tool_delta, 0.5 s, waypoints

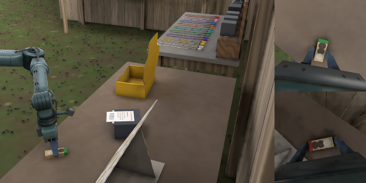R 32 725 425, 42 87 25, 50 0 -86, 90. L -303 720 886, 9 100 1, 28 -1 -96, 40. Base. Camera 747, 0 47 88, 100 -1 0

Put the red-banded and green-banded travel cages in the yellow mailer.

R500500507499499501484 L500501507500501501490 B500500500
